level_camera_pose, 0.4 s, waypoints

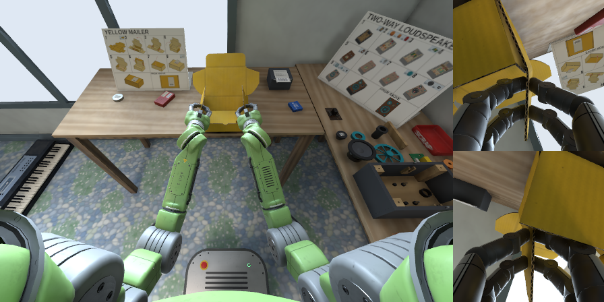R 88 528 583, -2 35 94, -93 35 -15, 0, tips 18 -4 145, 18 8 146, -18 6 144, -18 -6 145. L -114 521 577, -2 33 95, -93 -35 10, 0, tips 18 5 146, 18 -7 146, -18 -6 144, -18 5 144. Base. Head 0 55. Camera 643, 0 82 57, 100 0 0
R522632396498535594407535485000t500500500i500500500m500500500r500500500 L472630394498533595407465510000t500500500i500500500m500500500r500500500 B500500500 E500500

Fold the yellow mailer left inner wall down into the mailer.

R524632400498535594403523489000t500531477i500457466m500462471r500540470 L469632399498536593403478507000t500469477i500542464m500541469r500461471
